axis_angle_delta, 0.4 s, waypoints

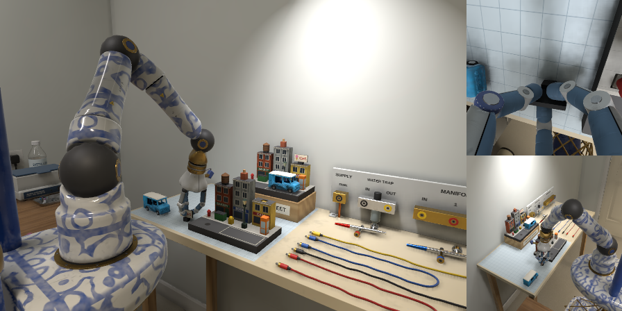R 421 118 836, -4 26 -96, -38 -90 -23, 9, tips 0 -12 146, 11 6 146, -11 7 146. Base. Camera -205 -575 1206, 77 61 -19, 62 -78 1

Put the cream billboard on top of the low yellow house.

position: 0.0 0.0 1.9; gripper: 0.0; thumb: 0.0 0.3 -0.1; index: -0.4 -0.1 -0.2; middle: 0.4 -0.3 -0.2
base: 0.0 0.0 0.0
